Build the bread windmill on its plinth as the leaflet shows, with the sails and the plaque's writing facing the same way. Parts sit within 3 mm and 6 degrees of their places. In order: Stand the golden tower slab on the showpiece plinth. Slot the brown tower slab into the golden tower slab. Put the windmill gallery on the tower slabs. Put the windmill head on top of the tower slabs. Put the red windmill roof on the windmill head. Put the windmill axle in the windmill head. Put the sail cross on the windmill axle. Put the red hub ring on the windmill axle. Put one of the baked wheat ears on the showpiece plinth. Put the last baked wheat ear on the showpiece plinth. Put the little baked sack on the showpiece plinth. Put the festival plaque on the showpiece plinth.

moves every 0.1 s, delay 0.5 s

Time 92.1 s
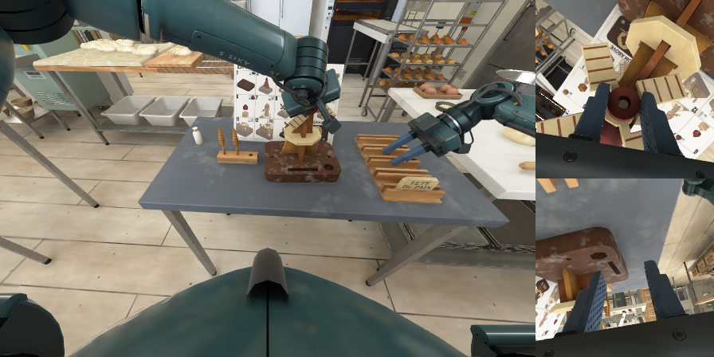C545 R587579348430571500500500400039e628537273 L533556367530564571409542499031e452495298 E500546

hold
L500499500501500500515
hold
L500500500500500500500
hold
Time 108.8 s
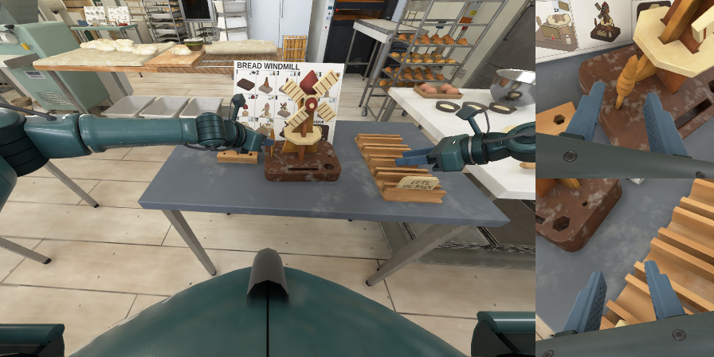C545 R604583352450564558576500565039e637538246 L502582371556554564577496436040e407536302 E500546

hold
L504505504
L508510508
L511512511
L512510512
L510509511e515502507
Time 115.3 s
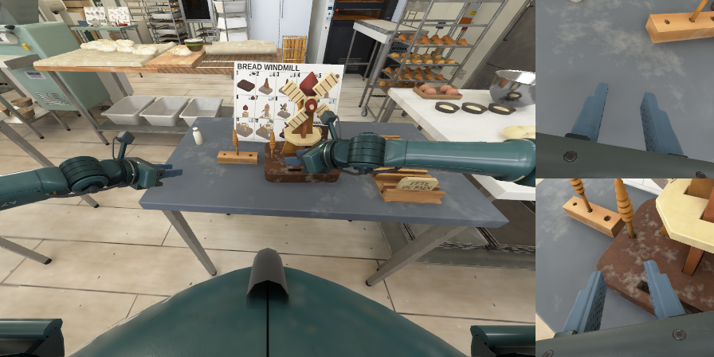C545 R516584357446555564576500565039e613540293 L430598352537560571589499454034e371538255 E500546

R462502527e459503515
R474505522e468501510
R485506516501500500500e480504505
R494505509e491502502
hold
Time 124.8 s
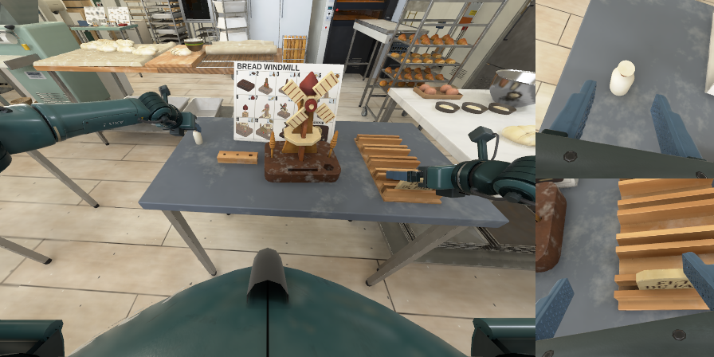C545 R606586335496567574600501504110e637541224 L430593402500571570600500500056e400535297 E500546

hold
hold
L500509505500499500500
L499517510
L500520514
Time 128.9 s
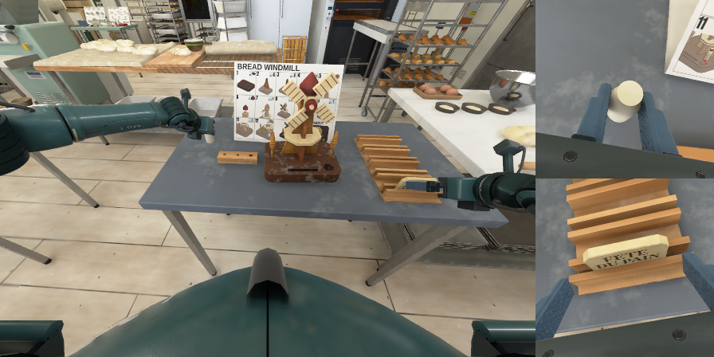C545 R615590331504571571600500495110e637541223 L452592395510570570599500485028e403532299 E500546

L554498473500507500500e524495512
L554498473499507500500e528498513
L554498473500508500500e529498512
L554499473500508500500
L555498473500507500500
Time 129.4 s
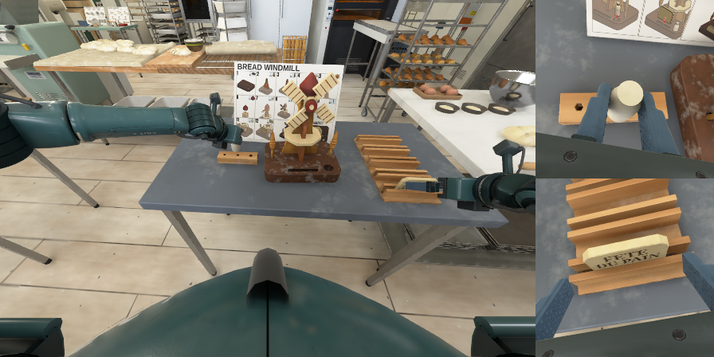C545 R615591331504571571600500495110e637542222 L481589378522570568595500470028e409531303 E500546

L555498474500508500500
L555498478500509500500e541500508
L557498486500510500500e544499506
L558498496500512500500e544500503
L555498508500513500500
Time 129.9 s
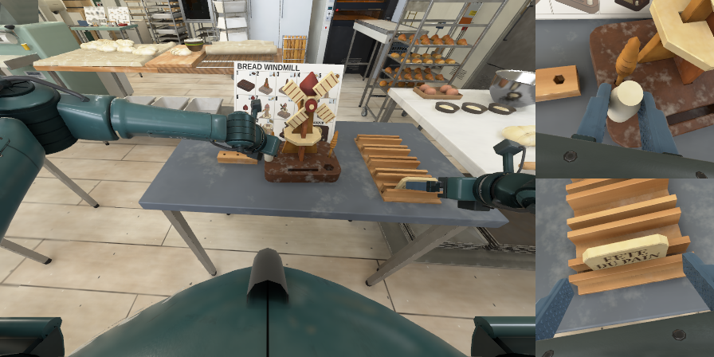C545 R615590331504571571600500495110e637542222 L511588363531571564590500457028e426530309 E500546

L548498519500514499500
L535502520500511499500
L521507515501507499500
L509508508
L502505503500501500500
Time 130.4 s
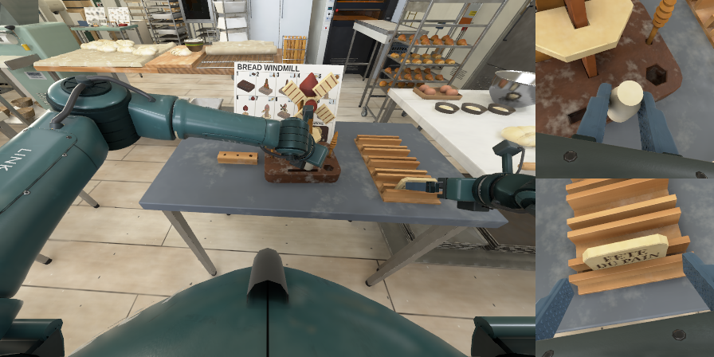C545 R615591331504571571600500495110e637542223 L542587356542571557580500440028e450531312 E500546

hold
hold
hold
L499502500
L499505500
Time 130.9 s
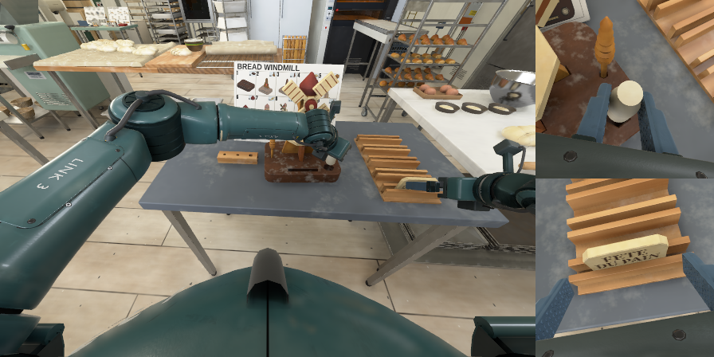C545 R615590331504571571600500495110e637542222 L556590363550571550571500430028e459536311 E500546

L499506500
L499506500
L499506499
L499505499
L500505500
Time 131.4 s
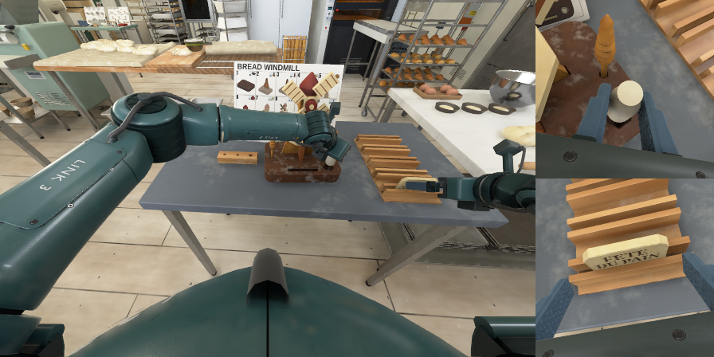C545 R615590331504571571600500495110e637542222 L556591363550571550571500429028e459536311 E500546

L500506500
L500506500
L500505500
L500505500
L500506500
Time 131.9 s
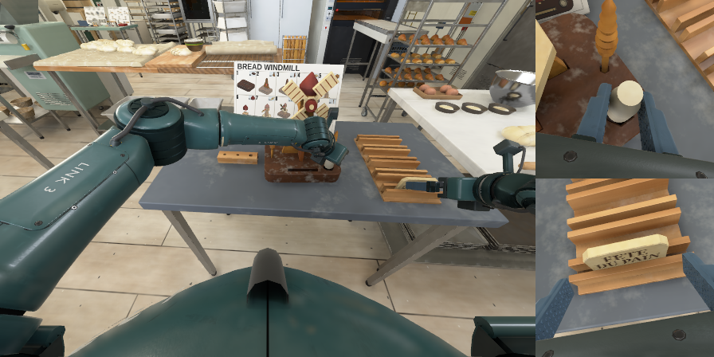C545 R615590331504571571600500495110e637542222 L555594363550571550571500430028e459538311 E500546

L500506500
L500505501
L500505501
L499506500
L499506500
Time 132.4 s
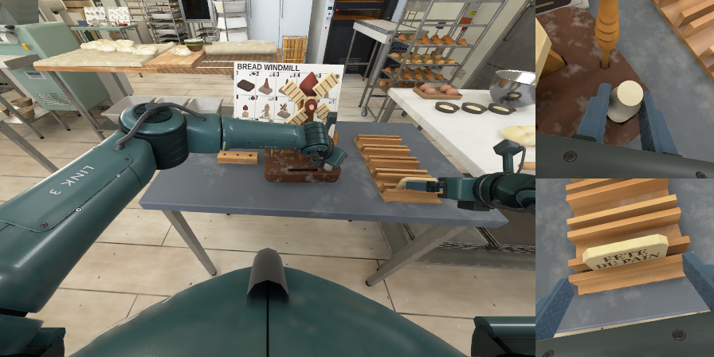C545 R615590331504571571600500495110e637542222 L555597363550571550571500429028e459540311 E500546

L500506500
L500504501
hold
hold
L500501501500500500500
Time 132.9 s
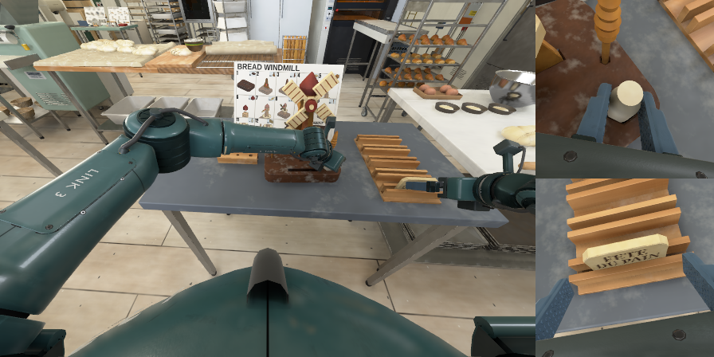C545 R615590331504571571600500495110e637542222 L555600363550571550571500429028e459542311 E500546

hold
hold
hold
L500500500
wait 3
L500500500500500500516
hold
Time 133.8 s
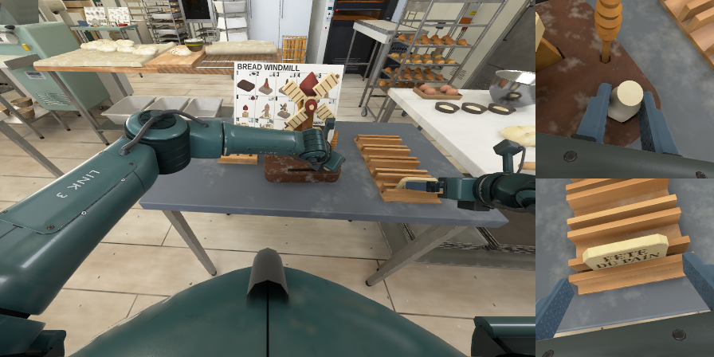C545 R615590331504571571600500495110e637542223 L555600363550570550571499429028e459542311 E500546

hold
hold
R500501501 L500499499
R501505506500501501500 L494494495
R502510513 L487487490
R502514517500501500500 L479482485
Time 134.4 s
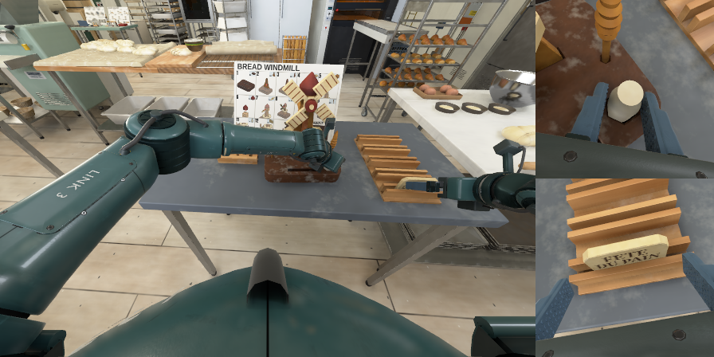C545 R615590331504571571600500495110e637542222 L555600363550570550571499429043e459542311 E500546

R502517517 L471480484500499501500
R501516516 L456488489500498501500
R500514514 L443498495500497500500e447492497
R500508509 L436504498499496500500e442494492
R500503502 L437505498499496500500e444499488
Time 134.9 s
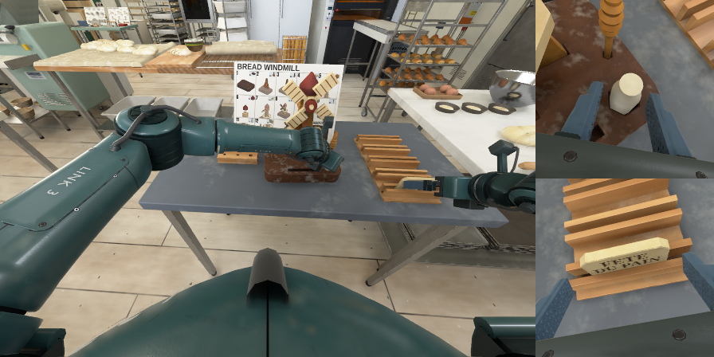C545 R615593335504571571600501494110e638541228 L552596360551570550571499429044e452538312 E500546

L436505498500496500500e446501484
L437505498500496501500e447498479
L437506498499496501500e449499475
L436504498499496500500e450498470
L435504498500496500500e454498467
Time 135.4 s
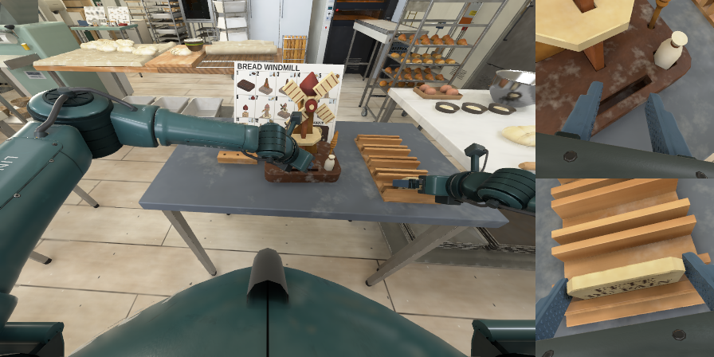C545 R616600342505571571600500493110e638540236 L524592355548570553574500433044e424534309 E500546

L436505498500496500500e458499464
L436505498500495500500e461499461
L436505498499495500500
L438503498499496501500
L438504498500496501500
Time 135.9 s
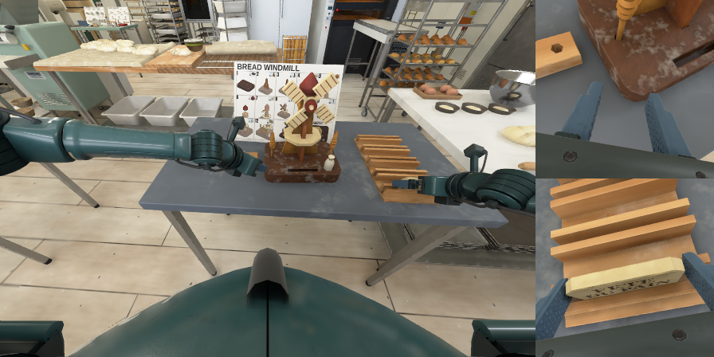C545 R616600342505571571600500493110e638540236 L489595354543570556579500439044e396534294 E500546

L441504498500496500500e480500462
L445503498500497500500e484499465
L457502499500498500500
L470502499500498500500
L485502499
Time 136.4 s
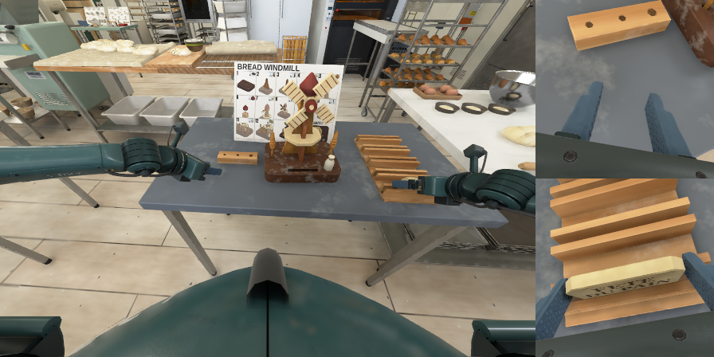C545 R616600342505571571600500493110e638540236 L454597352538571559584500446044e377534271 E500546

hold
hold
L500500500
hold
R500500500500500500460
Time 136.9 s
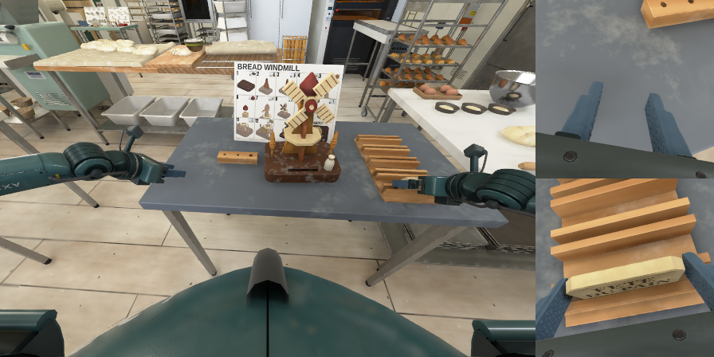C545 R616600342505571571600500493110e638540236 L431598351536570562587500450044e372535258 E500546

R500500500500500500460
R500500500500500500460
R500500500500500500460
R500499500500500500490
R500489500500500500490
R500477501500500500490
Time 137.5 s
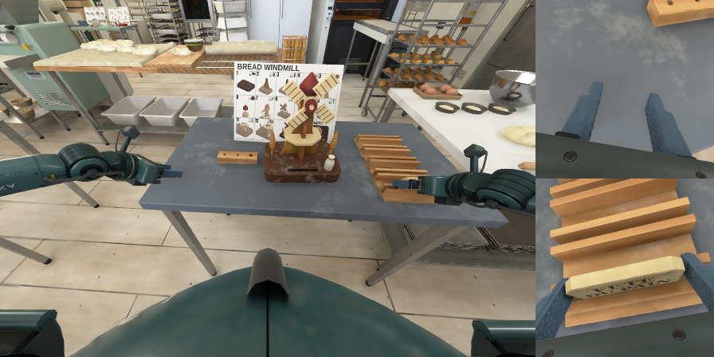C545 R616600342505571571600500493100e638540236 L430599351535570561587500450044e372535258 E500546

R496469501
R489467503
R471477507500499500500
R451490510
R440498509500499500500
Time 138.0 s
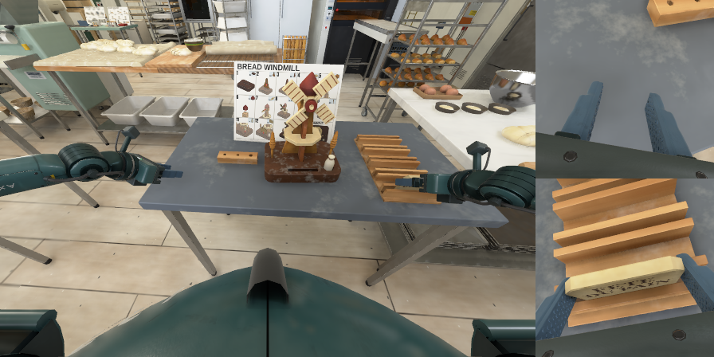C545 R616595342505571571600500493099e638540235 L430598351535570561587500450044e372535258 E500546

R436499507500498500500
R438500503500498500500e488492548
R437500500500498500500e484491551
R438499501501498500500e477491554
R438500504500498500500e472493556
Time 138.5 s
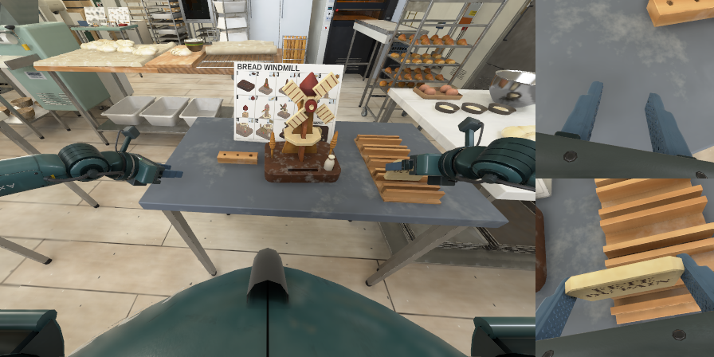C545 R596586346504571570600500494099e637538246 L430599351535570561587500450044e372535258 E500546

R439500511e462494559
R441501518500498501500e458496554
R446500524e456498546
R453500526e459499537
R467504521500499500500
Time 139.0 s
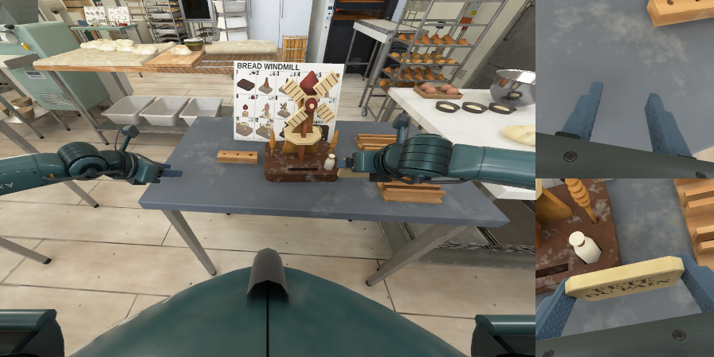C545 R562585347502571571600500498099e626533276 L430598351535570562587500450044e372535258 E500546

R481509512
R493508505
hold
hold
hold
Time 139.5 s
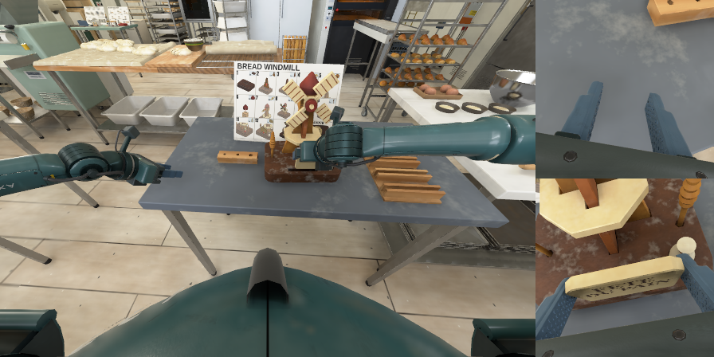C545 R535586359500571570600500499099e604533299 L430598351535570561587500450044e372535258 E500546

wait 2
R501501501
R501503502
R502505502
R501505502501500500500
R501505502
R500506501
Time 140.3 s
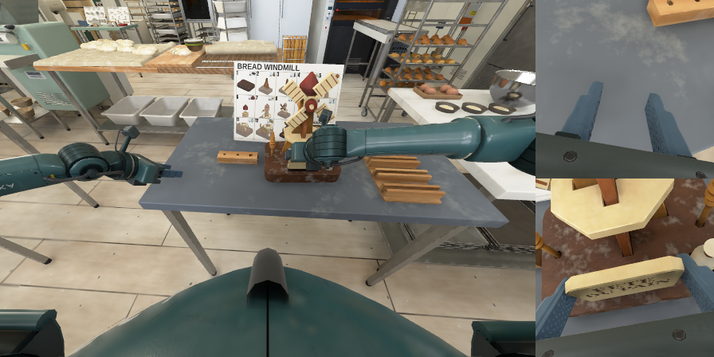C545 R533588361500571571600500500099e602534300 L430598351535570561587500450044e372535258 E500546

R500506500
R500505500
R500505500
R500505500
R500506500
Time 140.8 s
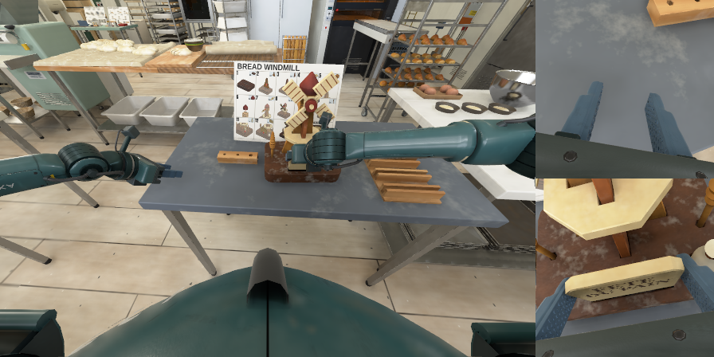C545 R533591362500570571600500500099e602536300 L430598351535570561587500450044e372535258 E500546

R500505500
R500505500
R500505500
R500506500
R500506500
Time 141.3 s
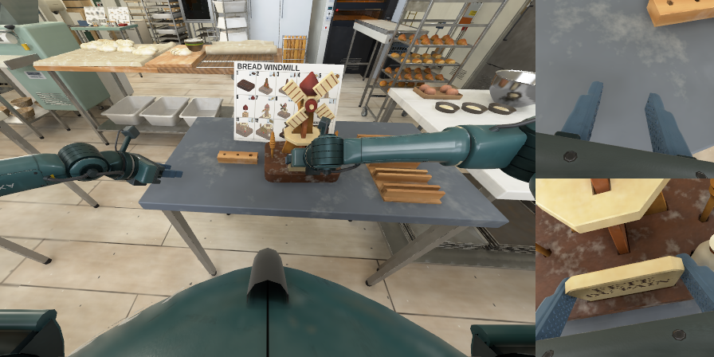C545 R533594362500570571600500500099e602538300 L430598351535570561587500450044e372535258 E500546

R500505499
R499503499
hold
hold
R500502500499500500514
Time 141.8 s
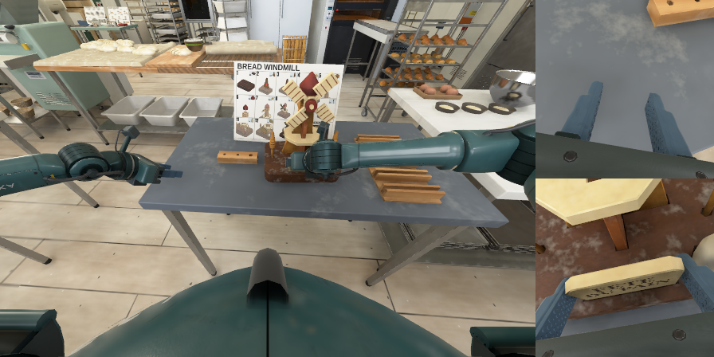C545 R533597362500570571600500500099e602540301 L430598351535570561587500450044e372535258 E500546

R500502500499500500509
hold
hold
R500499499
R500493493e502494499
